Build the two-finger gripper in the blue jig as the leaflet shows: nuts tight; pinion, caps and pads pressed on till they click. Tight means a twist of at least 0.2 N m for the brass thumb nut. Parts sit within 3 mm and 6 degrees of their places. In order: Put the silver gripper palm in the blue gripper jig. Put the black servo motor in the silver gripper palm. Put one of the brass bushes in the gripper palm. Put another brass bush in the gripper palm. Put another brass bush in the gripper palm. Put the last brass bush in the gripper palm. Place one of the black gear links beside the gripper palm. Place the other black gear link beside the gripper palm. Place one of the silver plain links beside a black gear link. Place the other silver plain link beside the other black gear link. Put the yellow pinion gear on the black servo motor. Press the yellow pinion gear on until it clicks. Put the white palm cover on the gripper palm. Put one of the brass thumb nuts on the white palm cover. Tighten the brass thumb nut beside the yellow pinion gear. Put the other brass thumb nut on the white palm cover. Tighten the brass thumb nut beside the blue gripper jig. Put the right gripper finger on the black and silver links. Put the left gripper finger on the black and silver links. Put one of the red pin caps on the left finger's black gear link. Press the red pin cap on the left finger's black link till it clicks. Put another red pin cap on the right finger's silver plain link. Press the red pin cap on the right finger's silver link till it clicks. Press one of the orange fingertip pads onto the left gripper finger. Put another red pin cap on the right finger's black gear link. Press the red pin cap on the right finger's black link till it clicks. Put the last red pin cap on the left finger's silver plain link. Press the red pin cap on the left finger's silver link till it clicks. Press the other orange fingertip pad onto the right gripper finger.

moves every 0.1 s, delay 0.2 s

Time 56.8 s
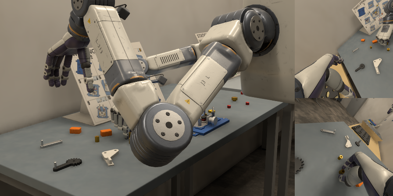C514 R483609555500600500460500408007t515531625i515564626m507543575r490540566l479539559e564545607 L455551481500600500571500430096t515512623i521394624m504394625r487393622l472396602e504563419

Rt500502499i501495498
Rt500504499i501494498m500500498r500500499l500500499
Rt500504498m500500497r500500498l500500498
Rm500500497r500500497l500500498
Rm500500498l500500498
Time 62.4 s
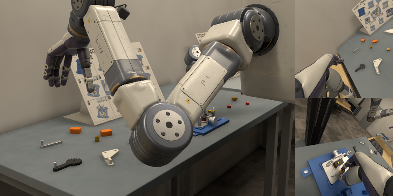C514 R544603593500600500486500401003t515533624i516559626m507544570r490541562l478539556e620541640 L455552481500600500571500430096t515512623i521394624m504394625r487393622l472396602e504563419

R500501500
hold
hold
Rt500502499i500498499
Rt500501500i500501500
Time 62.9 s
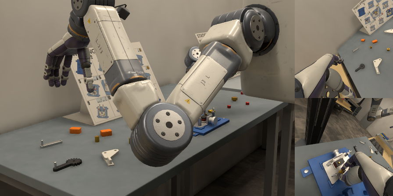C514 R544605593500600500486500401003t515533624i516558626m507544570r490541562l478539556e620541640 L455551481500600500571500430096t515512623i521394624m504394625r487393622l472396602e504563419

Rt500498500i500502500
Rt500496500i499504500
Rt500495500i499505500
Rt500498500
Rt500501500
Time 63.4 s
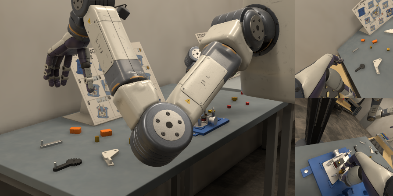C514 R544605593500600500486500401006t515531624i516560626m507544570r490541562l478539556e620541640 L455552481500600500571500430096t515512623i521394624m504394625r487393622l472396602e504563419

hold
Rt500501500i500502500
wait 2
R500499500
R500496500
R500493500i499502500e500492502
R500485500i499500500m500500502r500500502l500500502e499490502
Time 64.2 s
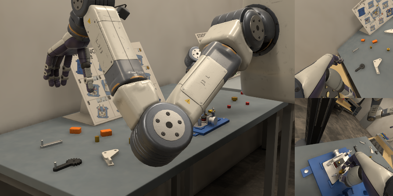C514 R544605593500600500486500401009t515530624i515565626m507544570r490541562l478539556e620541640 L455552481500600500571500430096t515512623i521394624m504394625r487393622l472396602e504563419

R500474500i500499500e501486503
R498466498m500500502r500500502
R495466496m499500502r500500502l501500501
R487475489500501500500l501500501
R476486482500503500500m500500502r500499501
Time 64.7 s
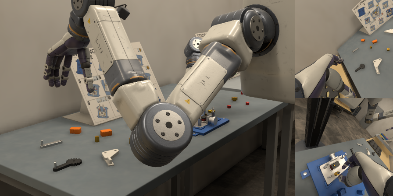C514 R544596593500600500486500401009t515530624i515565626m507544572r490541564l478539558e621536641 L455552481500600500571500430096t515512623i521394624m504394625r487393622l472396602e504563419

R466495473500504500500m500500501r500499501e464497494
R459499468500505500500
R457500465500506500500
R456500463500506500500
R455500463500506501500e454500481
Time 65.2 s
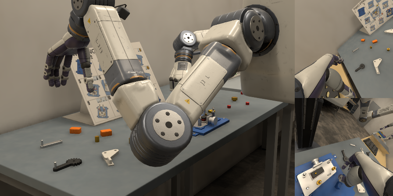C514 R530589582500600500480500402009t515530624i515564626m506543574r490540566l479539559e608534639 L455552481500600500571500430096t515512623i521394624m504394625r487393622l472396602e504563419

R455500463500506501500e454499478
R455500464500506501500e455498475
R455501464500506500500e457501472
R455505464500505500500e458500469
R456511464500506501500
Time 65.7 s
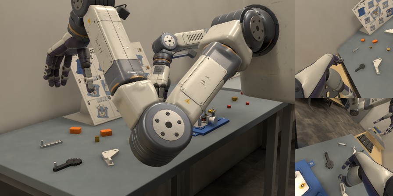C514 R508589564501600500471500404009t515530624i515564626m506543574r490540566l479539559e585534629 L455551481500600500571500430096t515512623i521394624m504394625r487393622l472396602e504563419

R457517464500506501500
R459522466500505501500
R465523472500504501500
R474519480500503501500
R484512488500503501500
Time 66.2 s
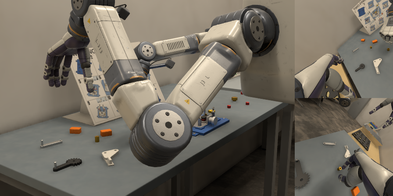C514 R488596547501600500463500407009t515530624i515564626m506543574r490540566l479539559e566538612 L455551481500600500571500430096t515512623i521394624m504394625r487393622l472396602e504563419

R493505495
R498502499
hold
hold
hold
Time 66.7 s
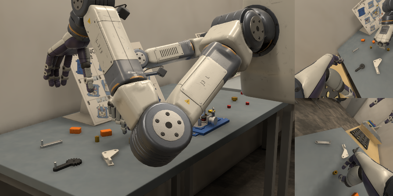C514 R482600543500600500460500409009t515530624i515564626m506543574r490540566l479539559e560541604 L455551481500600500571500430096t515512623i521394624m504394625r487393622l472396602e504563419

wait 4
R502504499t500496500i500503499
R505508498
R507512498i500503500
R506512498e505512501
R504512499e504513499
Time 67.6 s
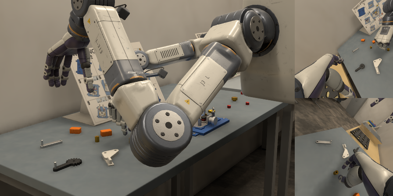C514 R483601542500600500460500408013t515527624i515566625m506544574r490540566l479539559e561542604 L455552481500600500571500430096t515512623i521394624m504394625r487393622l472396602e504563419

R502512499
R500510500
R500509500
R500506500
R500504500
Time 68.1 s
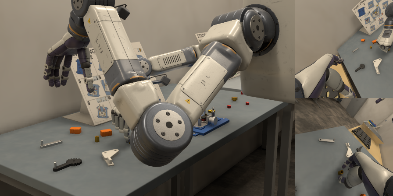C514 R485607542500600500460500408015t515526624i515568626m506544574r490540566l479539559e562547604 L455552481500600500571500430096t515512623i521394624m504394625r487393622l472396602e504563419

R500502500
hold
hold
hold
Rt500506500i500495500
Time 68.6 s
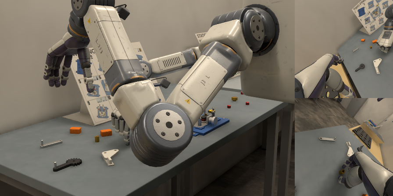C514 R484609542500600500460500409015t515526624i515568626m506544574r490540566l479539559e562548603 L455552481500600500571500430096t515512623i521394624m504394625r487393622l472396602e504563419

hold
Rt500505500i500494500
Rt500504500i500494500
Rt500504500i500494500
Rt500504500i501494500
Rt500502499i501496499
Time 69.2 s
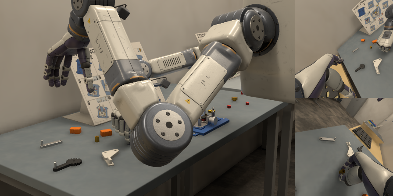C514 R484609542500600500460500409004t515533625i515560626m506543574r490540566l479539559e562548603 L455552481500600500571500430096t515512623i521394624m504394625r487393622l472396602e504563419

Rt500503499i501496498m500500498r500501498l500500499
Rm500500497l500500498
Rm500500497r500500497
Ri500498499m500500498l500500498
hold
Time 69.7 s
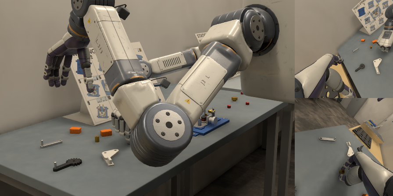C514 R484609542500600500460500409003t515533625i516558625m506544572r490541564l479539558e562548603 L455552481500600500571500430096t515512623i521394624m504394625r487393622l472396602e504563419

hold
R500499500
R500497500
R500494500
R500489500
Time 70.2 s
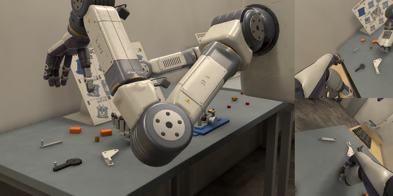C514 R485609542500600500460500409003t515533625i516559625m506544571r491540563l479539556e562548603 L455552481500600500571500430096t515512623i521394624m504394625r487393622l472396602e504563419

R502479502
R506468505500501500500
R515461513500504500500e513475527
R525461520500507500500e520472535
R536470529500510500500
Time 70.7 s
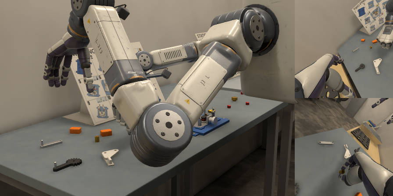C514 R486599543500600500459500409003t515533625i516559625m506544571r491540563l479539556e563544606 L455552481500600500571500430096t515512623i521394624m504394625r487393622l472396602e504563419

R543481534500512499500
R547492538500512499500
R547497538500512499500t501504499m500500499r499501499e553490539
R547500538500513499500e556491535
R547500538500513500500e558492530
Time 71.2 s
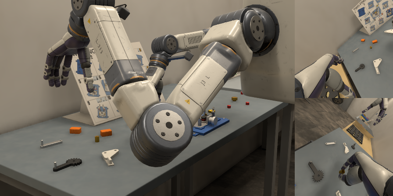C514 R505588558500600500443500418003t515533625i516559625m506544571r490540563l479539556e579534626 L455551481500600500571500430096t515512623i521394624m504394625r487393622l472396602e504563419

R547501538500513499500e559494525
R546500538500512499500e560495520
R544501536500512499500e559495515
R540503532500510500500e556498510
R530508524500508500500e542500505
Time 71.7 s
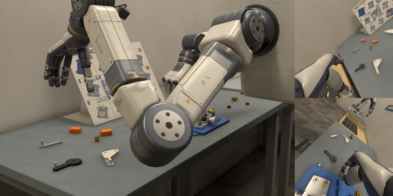C514 R527588576500600500427500432003t515533625i516559625m506544570r490541562l478539556e607531639 L455551481500600500571500430096t515512623i521394624m504394625r487393622l472396602e504563419

R519513515500505499500
R509516507
R503515503
R500509501
R500504500
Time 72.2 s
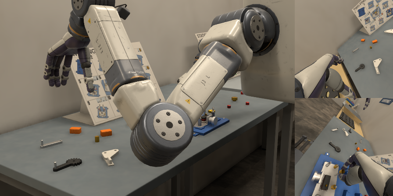C514 R538593585500600500421500439003t515533625i516559625m506544570r490541562l478539556e626531642 L455551481500600500571500430096t515512623i521394624m504394625r487393622l472396602e504563419

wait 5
R500500500
hold
hold
R500501501
R500502501
R500503501
R500503500
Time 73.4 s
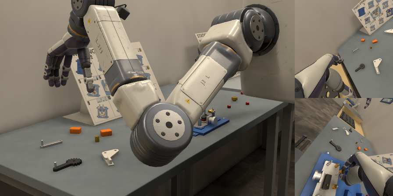C514 R538595585500600500421500439003t515533625i516559625m506544570r490541562l478539556e626533642 L455552481500600500571500430096t515512623i521394624m504394625r487393622l472396602e504563419

R500504500
R500504500
R500505500
R500505500
R500507500
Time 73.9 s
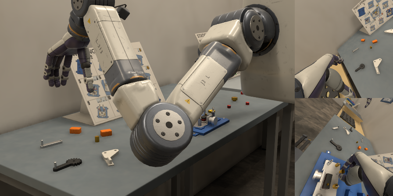C514 R538597586500600500421500439003t515533625i516559625m506544570r490541562l478539556e626533642 L455552481500600500571500430096t515512623i521394624m504394625r487393622l472396602e504563419

R500508500
R500509500
R500510500
R500510500
R500509500
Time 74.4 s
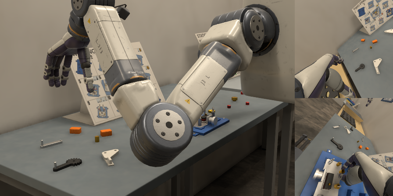C514 R538600586500600500421500439003t515533625i516559625m506544570r490541562l478539556e626535642 L455552481500600500571500430096t515512623i521394624m504394625r487393622l472396602e504563419

R500508500
R500506500
R500504500
R500502500
hold
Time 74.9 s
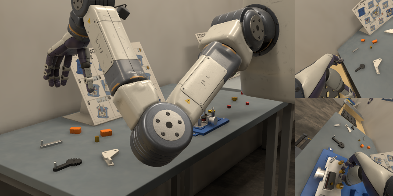C514 R538604586500600500421500439003t515533625i516559625m506544570r490541562l478539556e625537641 L455552481500600500571500430096t515512623i521394624m504394625r487393622l472396602e504563419

hold
hold
Lm500501500
Li498500500m500515500r500508501l500501501
Li496500500m500547485r500538496l502520507
Li495500500m501554465r502562471l505552498
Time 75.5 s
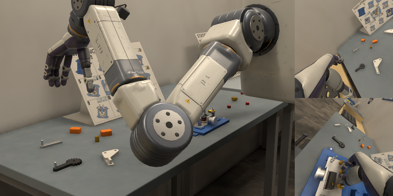C514 R538605586500600500421500439003t515533625i516559625m506544570r490541562l478539556e625538641 L455552481500600500571500430096t515512623i521394624m504395625r487394622l472396602e504563419

Lm502539454r502551451l507561471
Li498500500m502515466r503523453l505538452
Ll502511465
Ll500499484
Lr500500498
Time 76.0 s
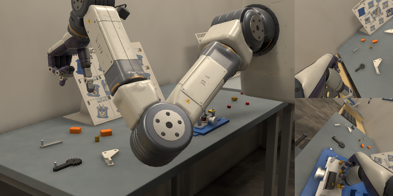C514 R538605586500600500421500439003t515533625i516559625m506544570r490541562l478539556e625538641 L455551481500600500571500430072t515512623i515395624m506456577r490460571l479462568e504563419

Rt500502500i500499500 Lt500489501i500511501r500500499
Rt501500500i500499500 Li500511502l500500499
Rt500498500i500502500 Lt500486501i500514501
Rt500496500i500503500 Lt500488500i500512500
Lt500487500i500511500
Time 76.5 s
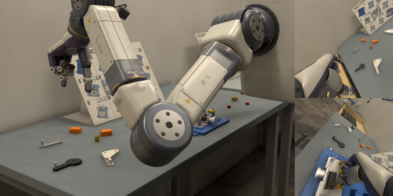C514 R538605586500600500421500439004t516533625i516559626m506544570r490541562l478539556e625538641 L455552481500600500571500430056t515502624i515405626m506456574r490460566l478461560e504563419

Rm500500501r500500501l500500501 Lt500488500i500511500
Ri499502500m500500502r500500502l500500502 Lt500489500i500512500
Rm500500502 Lt500490500i500512500
Rt500501500m500500502r500500502l501500502 Lt500491500i500506500
Rm500500502r500500502 Lt500493500i500505500
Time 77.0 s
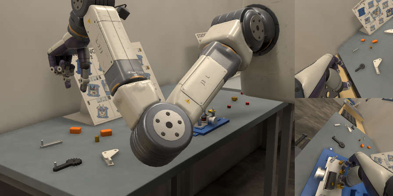C514 R538605586500600500421500439009t515529625i515563626m506544571r490541563l478539558e625538641 L455552481500600500571500430027t515483625i515425626m506456574r490460566l478461560e504563419

Lt501492498i501512497m500500499r500500499l501500499
Rm500500501 Lt500498500i500503500m500501500r499500500
Rr500499501 Lt501490498i501510498m500500499r500500499
Lt499503501i499497501m500500501r500500501
Lt499503501i499496501
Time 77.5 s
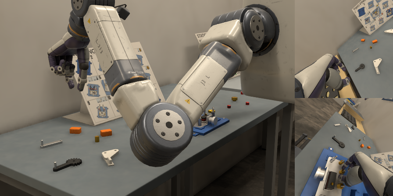C514 R538605586500600500421500439008t515530625i515564626m506544574r490541565l479539559e625538641 L455552481500600500571500430012t516473624i516436625m507457574r490460566l479461559e504563419

Ll500500501
Lt500501500
R500499500 Li500499500
R500496500 Lr500500499
R500493500
R500485500
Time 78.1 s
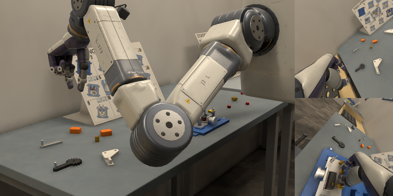C514 R538605586500600500421500439008t515530625i515564626m506544574r490540566l479539559e625538641 L455552481500600500571500430014t515474625i515433626m507456575r490460567l479461560e504563419

R500474500
R502463501500501500500e504479503
R505458503500502500500
R511456508500503500500
R519456515500505500500
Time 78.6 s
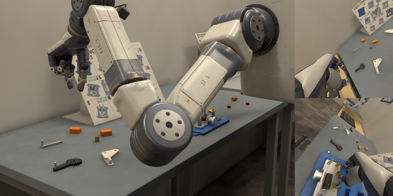C514 R538595586500600500420500439008t515530625i515564626m506544574r490540566l479539559e626533642 L455552481500600500571500430014t515474624i515433626m507456575r490460566l479461560e504563419

R526457521500507500500
R532457524500508500500
R535457526500508500500
R536456527500509499500
R536458527499509499500
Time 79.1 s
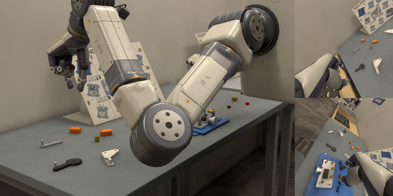C514 R548574593499600500415500447008t515530625i515564626m506544574r490540566l479539559e642523642 L455552481500600500571500430014t515474624i515433626m507456575r490460566l479461560e504563419

R536462527499509499500
R536472527500509500500
R536483528500509499500
R536493528500509499500 L500500501
R536498528500509499500 L500500504e500495496
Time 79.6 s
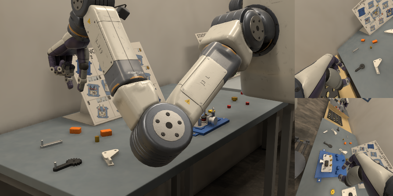C514 R565556606499600500408499460008t515530625i515564626m506544574r490540566l479539559e666519634 L455552481500600500571500430014t515474624i515433626m507456575r490460566l479461560e504563419

R535500527500509500500 L500502511e500488492
R536501527500510500500 L500505521500499500500e496483492
R536501527500510499500 L500511533500498500500e492482495
R536501528500509499500 L500519544
R535500528500509500500e524507474 L500527550500498500500e484483504
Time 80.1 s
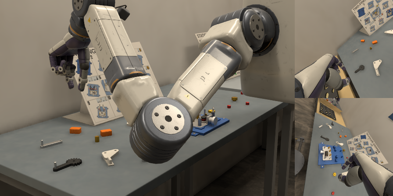C514 R583554619499600500403499475008t515530625i515564626m506544574r490540566l479539559e686521622 L455552485500600500572500430014t515474624i515433626m507456575r490460566l479461560e504560417

R535500527500509500500 L500532552500498500500
R532499524500508500500 L501530547501498501500
R526500519500506499500 L501525537501498501500
R519500514500505499500 L500519528
R516500512500504500500 L499517525e484467505
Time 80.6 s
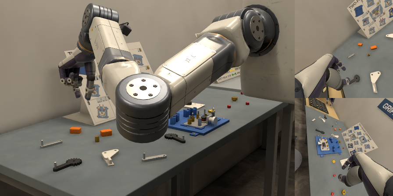C514 R600554632499600500401499490008t515530625i515564626m506544574r490540566l479539559e698524609 L455564507500600499574499433014t515474624i515433626m507456575r490460566l479461560e495548418

R516500513500504500500 L499516523501499500500e484474510
R516500513500504500500 L500516522e486498516
R516500512501504500500 L500515523501498500500e488525522
R515500511501505500500 L500515524
R515500511500504499500 L500515523
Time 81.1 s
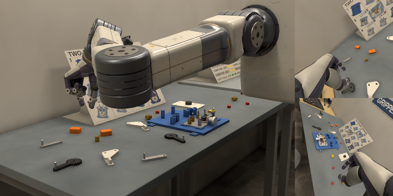C514 R608554639500600499400500497008t515530625i515564626m506544574r490540566l479539559e701525603 L455573519500600500575500434014t515474624i515433626m507456575r490460566l479461560e488537422

R520500515500505499500 L500520529500499500500
R528500522500507500500 L500527539
R533501525500509500500 L501533544500498500500
R532501525500508500500 L501535540
R525500519500506500500e504504492 L501534528
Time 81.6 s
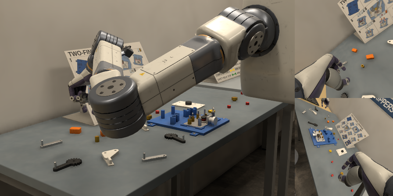C514 R618554645500600500400500506008t515530625i515564626m506544574r490540566l479539559e704526599 L455582533500600500577500436014t515474624i515433626m507456575r490460566l479461560e483556437

R517499513500505500500e502504496 L500531516500499501500
R509499506 L500525506
R504500503 L500517502
L500508500
hold
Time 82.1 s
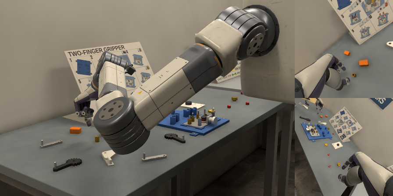C514 R628554654500600500401500516008t515530625i515564626m506544574r490540566l479539559e706527595 L455597546500600500578500437014t515474624i515433626m507456575r490460566l479461560e485569450

L500501500
hold
hold
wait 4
L502504501
L504509503
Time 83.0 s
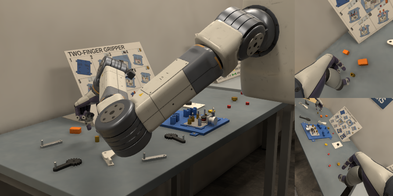C514 R629554654500600500401500516008t515530625i515564626m506544574r490540566l479539559e706527595 L455600546500600500578500437014t515474624i515433626m507456575r490460566l479461560e485569449

L505512504
L504512504
L503512503
L502512501
L500510500
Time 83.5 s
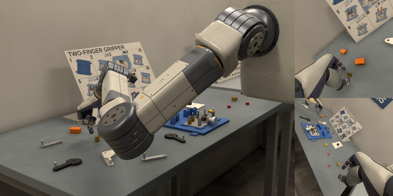C514 R629554654500600500401500516008t515530625i515564626m506544574r490540566l479539559e706527595 L456604547500600500578500437014t515474624i515433626m507456575r490460566l479461560e486571450

L499508500
L500506500
L500504500
L500503500
hold
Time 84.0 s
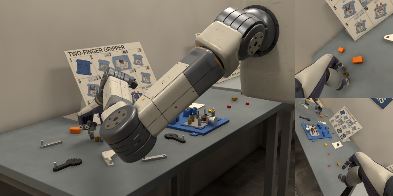C514 R629554654500600500401500516008t515530625i515564626m506544574r490540566l479539559e706527595 L457608547500600500578500437014t515474624i515433626m507456575r490460566l479461560e488573450

hold
hold
Lt500495500i500506500
hold
Lt500495500i500506500
Lt500496500i501506500
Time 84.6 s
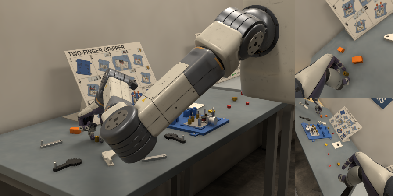C514 R629554654500600500401500516008t515530625i515564626m506544574r490540566l479539559e706527595 L457609547500600500578500437010t515471624i515436626m507456575r490460566l479461560e488573450

Lt500496500i501506500
Lt500496500i501507500
Lt500497499i500505498m500500499l500500499
Lm500500497r500499498l500499498
hold
